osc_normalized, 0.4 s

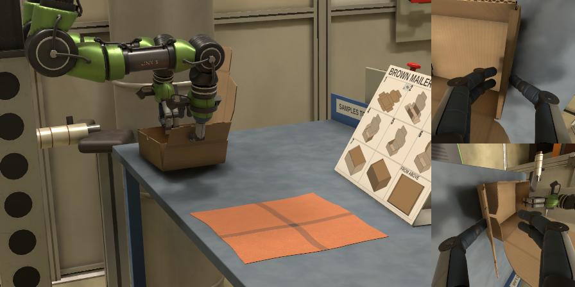R 314 -96 141, -1 79 -61, -1 61 79, 50, tips 0 -34 146, 12 33 147, -12 33 147. L 349 194 62, 0 -27 -96, -1 96 -27, 21, tips 0 18 144, 12 -19 146, -12 -19 146. Base. Camera -243 -1759 536, 34 91 -25, 93 -36 -4

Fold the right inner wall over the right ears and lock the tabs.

[0.000, 0.000, 0.000, 0.000, 0.000, 0.000, 0.22, 0.000, 0.000, 0.000, 0.000, 0.000, 0.000, 0.000, 0.000, 0.000, 0.002, -0.001, 0.079, 0.000, 0.000, 0.000, 0.51, 0.000, 0.018, 0.002, 0.000, -0.014, 0.001, 0.000, -0.006, 0.000, 0.000, 0.000, 0.000]
